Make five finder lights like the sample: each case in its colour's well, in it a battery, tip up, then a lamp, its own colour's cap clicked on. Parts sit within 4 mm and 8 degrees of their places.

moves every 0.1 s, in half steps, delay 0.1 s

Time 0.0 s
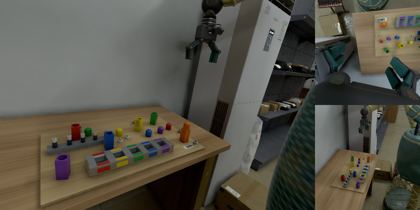C518 R550499440500600500403500478112e650399387

hold
B500500504
B500500515
B500500531
R496500498 B500500545
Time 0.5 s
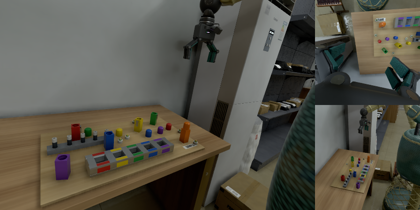C518 R546499438500600500403500475112e648399388

R494500498 B500500556
B500500564
B500500570
B500500571
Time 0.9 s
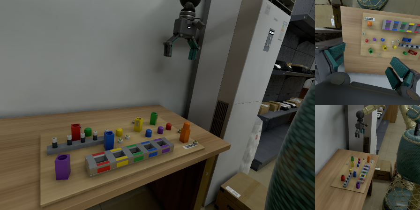C518 R521499424500600500409500458112e632399393

B500500569
B500500564
B500500556
B500500544
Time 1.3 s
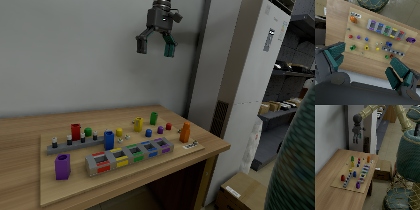C518 R496499403500600500420500440112e610399395

B500500530
B500500514
R504500502
hold
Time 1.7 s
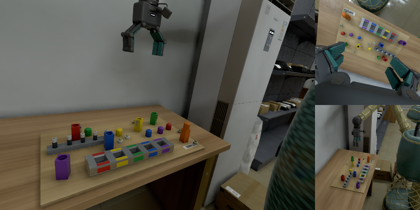C518 R488499394500600500424500435112e600399395

hold
hold
R503512510500496500460
R511526525500492500460
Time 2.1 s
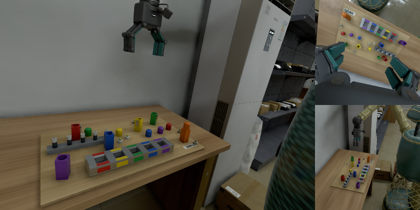C518 R488500395500600500425500434112e601399395

R518548545500486500460
R521566559500480500460
R524574565500476500470e506534566
R526574570500474500500e510538569
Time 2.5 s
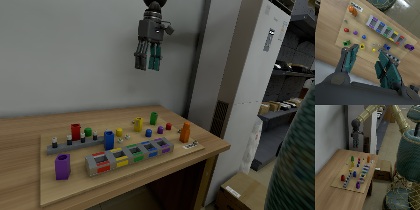C518 R492511406500600500433500426045e602403403

R526574570500472500500e511540565
R526576568500472500500e509542563
R526576568502472500500e509542561
R526576568502472500500e509544559
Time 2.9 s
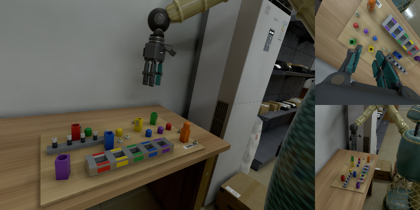C518 R498528421500600499450499413040e603412418

R525578563500472500500e507548556
R523582559500474500500e503550552
R519586551502480500500e498548546
R516586541502486500500
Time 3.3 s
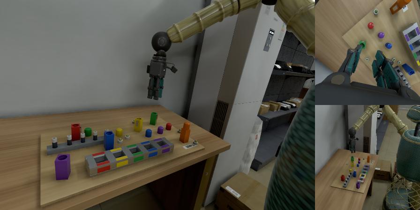C518 R503546435500600499469499405040e605423431

R511576525502492500500
R503558510
R502534502
R500516500500500500500
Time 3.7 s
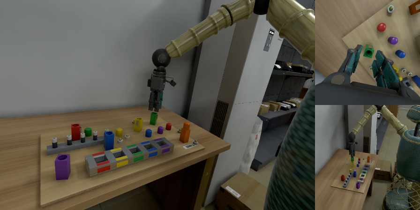C518 R505561440500600500474500403040e601431436

R500506500
hold
hold
hold
hold
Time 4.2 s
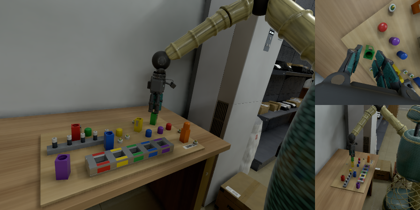C518 R505562440500600500474500403040e600432437

hold
R498498498
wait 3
R498504496
R498508492
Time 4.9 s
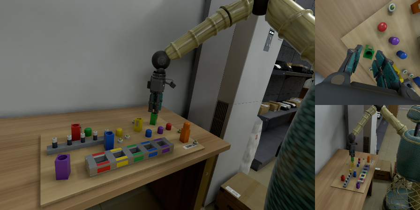C518 R505562439500600500474500403040e600431437

R498512494
R500516498e496510508
R500524500
R500530500
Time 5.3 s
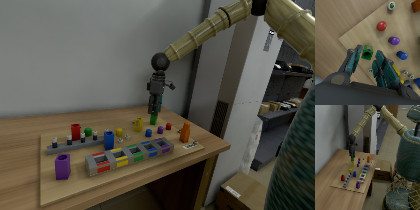C518 R505565438501600500474500403040e599433437

R498524500
R500516500
hold
hold
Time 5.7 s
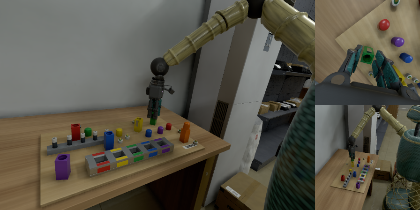C518 R504570438500600500474500403040e596435438

hold
R500500500500500500478
R500500500
hold
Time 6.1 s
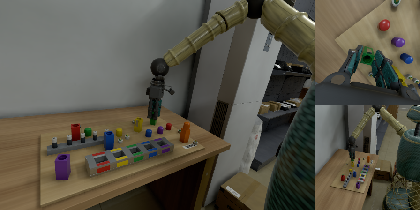C518 R505570439500600500474500403029e596435438

hold
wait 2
R500482500
R498464496
R497456482500498500500
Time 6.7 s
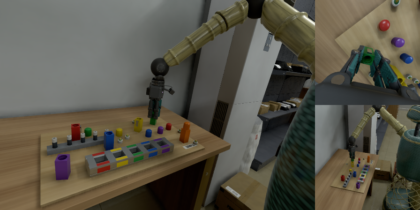C518 R505569439500600500474500403027e597434438

R494460466500492500500e511480489
R489468449500480500500e505488490
R487480441500466500500e496494492
R487488435500448500500e494504500
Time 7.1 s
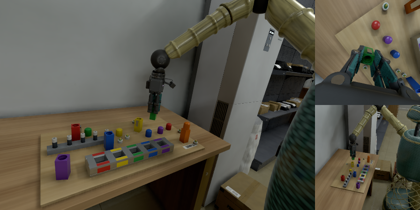C518 R503561432500600500481500402027e599430435

R486490433500434500500e493512510
R485494435498424500500e493520516
R487496435498416500500e491524516
R485498435500414500500e489528517
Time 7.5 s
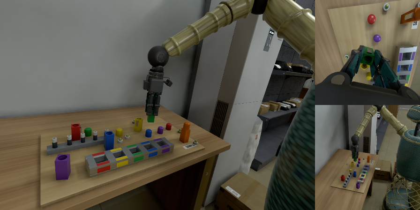C518 R500558418500600500528500404027e597432436

R488498433500414500500e485528515
R486498433500414500500e481528513
R485498435500414500500e477528511
R485498435498416500500e475528509
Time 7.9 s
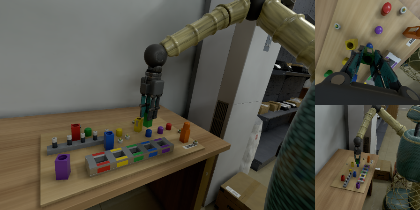C518 R497558403500600501581500442027e594437439

R488498433498416500500e473530509
R488498433500414500500e470530506
R486498433500416500500e468528502
R486500433500424500500e464526496
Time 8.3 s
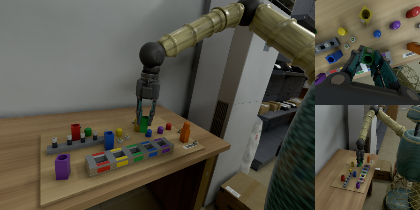C518 R495557389500600500600500503027e588443440

R485500435498436500500e462522492
R487502435498452500500e461514486
R487504437500468500500e459510480
R491510449500484500500
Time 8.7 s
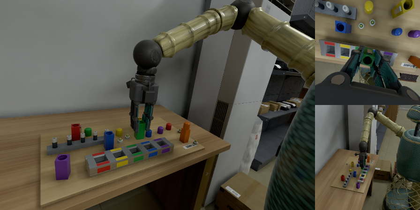C518 R492557374500600500587500549027e580448438

R494516468500494500500
R497516484
R500512496
R500506500
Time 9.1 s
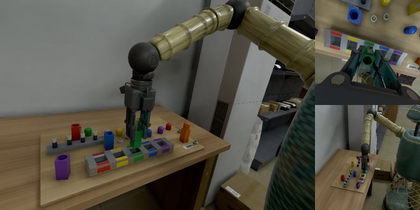C518 R490560367500600500583500556027e573449435

hold
hold
R500500498
R500504498
R498516498
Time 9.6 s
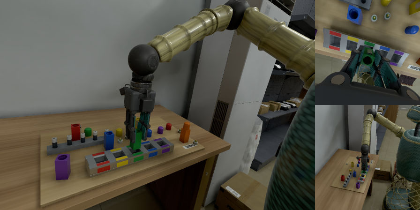C518 R490561367500600500583500556027e573449435

R498526498
R500528500
R502526500e492518506
R500522500e492518506
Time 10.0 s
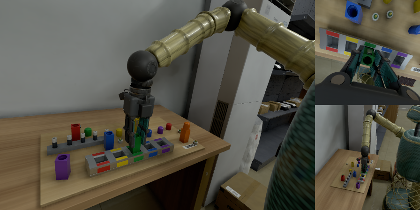C518 R490566366500600500583500556027e571451434

R500516500e494510502
Re498502500
R500502498
R500502500
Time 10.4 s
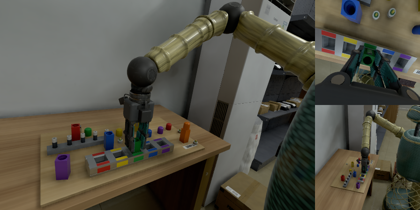C518 R490569366500600500583500556027e570453435

hold
hold
R500500500
R500498500
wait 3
R500500500500500500513
hold
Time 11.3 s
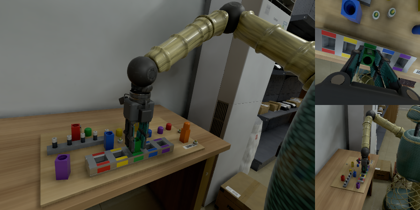C518 R490569366500600500583500556027e570453435

hold
hold
hold
hold
R500480498
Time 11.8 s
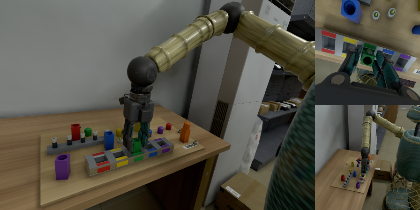C518 R490569366500600500583500556041e570453435

R500460500
R496446500
R488446503e516484501
R457460518e498502500
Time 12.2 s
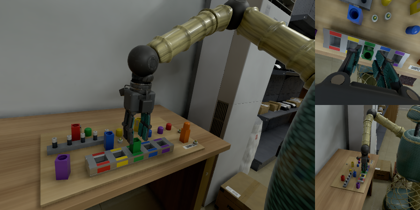C518 R489560366500600500583500556041e573449434

R426478530e476518495
R410494537500502500500e460528490
R408506535500504500500e457532488
R430520528
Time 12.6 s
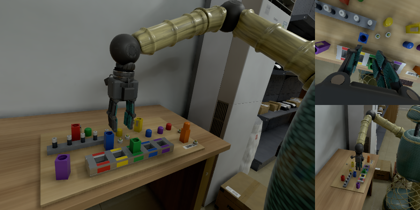C518 R473556373500600500583500555041e569452433

R459530518
R482526507
R494516502
R500508500
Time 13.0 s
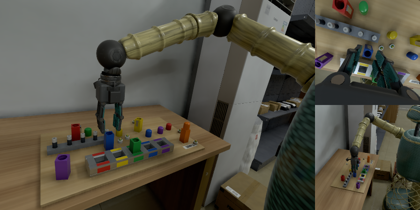C518 R465561376500600500584500555041e562458432

hold
hold
hold
R500512498
R500526498
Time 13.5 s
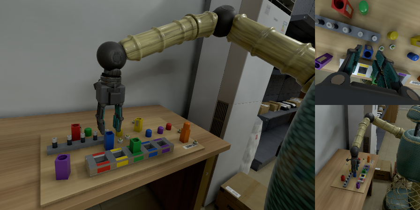C518 R465562376500600500584500555041e562458432

R500532498e492520504
R500530500
R502524500
R500516500
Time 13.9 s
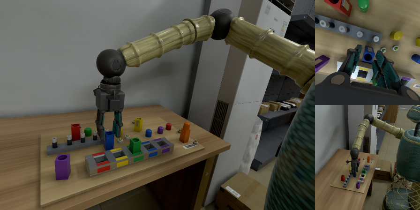C518 R465568376500600500584500555041e560462432

hold
R500502500
hold
hold
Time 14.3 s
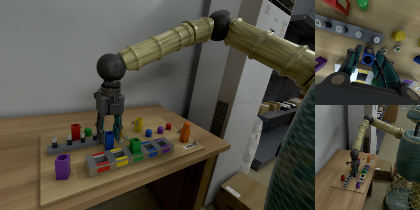C518 R465570376500600500584500555041e560462432

R500500500500500500478
hold
hold
hold
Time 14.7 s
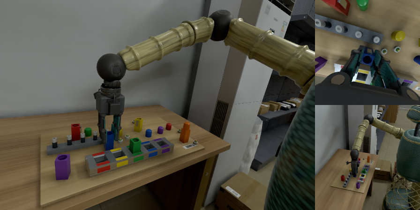C518 R466570376500600500584500555028e560462432

hold
R500498498
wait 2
R500500500
R500496500
R500480500
R500458500
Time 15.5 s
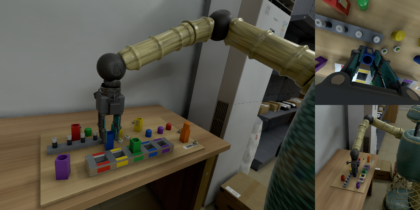C518 R466570376500600500584500555027e560462432

R506430500e522468501
R516410499e536458506
R546418498e551452513
R576440496e565452520
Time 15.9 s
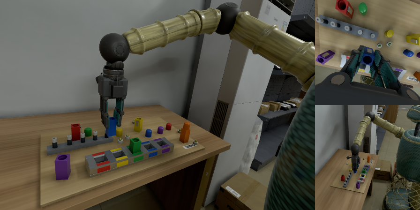C518 R468554376499600500584500555027e565455432

R598468495500498500500e573462526
R608492494e572472530
R606518494498498498500
R594536495
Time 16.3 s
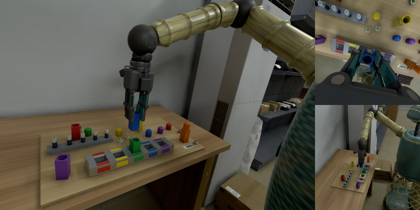C518 R490548375499600500583501555027e580446437

R562552495
R532558498e495520510
R510544499e488522507
R502524500
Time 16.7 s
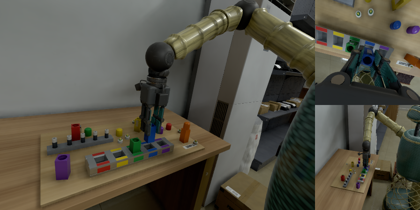C518 R501559374500600500583500556027e586447441

hold
hold
hold
R500514500500498500500
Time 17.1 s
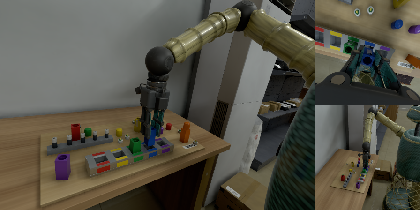C518 R501561374500600500583500556027e585448442

R502528498
R502532498
R500528500
R500522498
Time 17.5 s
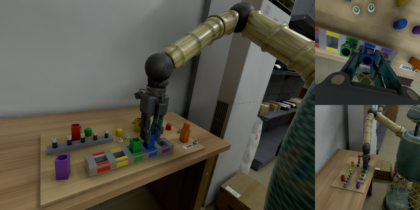C518 R501566374500600500583500556028e583450442

R500516498e494514504
Re498510504
hold
hold
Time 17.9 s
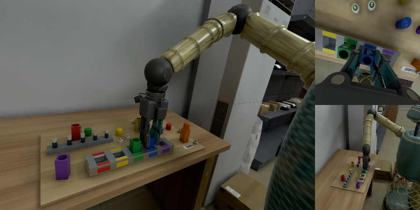C518 R501569374499600500583500556028e582452442

R502500500500500498512
hold
R500500498
hold
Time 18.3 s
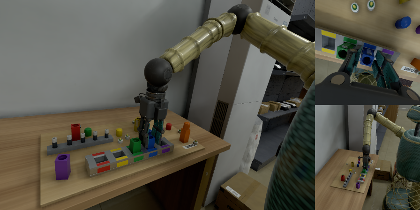C518 R502569374500600500583500556040e581452442

hold
hold
R500482500
R500464500
R500450502e522480501
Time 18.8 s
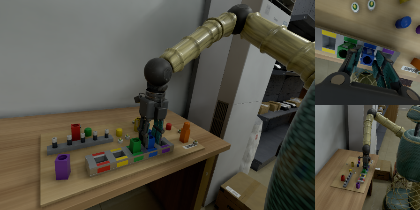C518 R502568374500600500583500556040e582451442

R498448508500502500500e526482503
R488460533500510500500e528488508
R479474559500524500500e527496511
R474486581500548500500e526496509
